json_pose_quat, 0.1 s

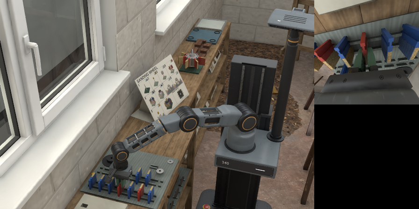R 454 -494 62, 1 0 -100, -1 -100 0, 10. Base. Camera 1822 143 1437, -80 -27 -53, -32 95 0
{"arm": {"position": [0.454, -0.494, 0.062], "rotation": [0.001, 1.000, -0.005, 0.004], "gripper": 0.010}, "base": [0.000, 0.000, 0.000]}

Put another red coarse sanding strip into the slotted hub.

{"arm": {"position": [0.453, -0.493, 0.071], "gripper": 0.000}}
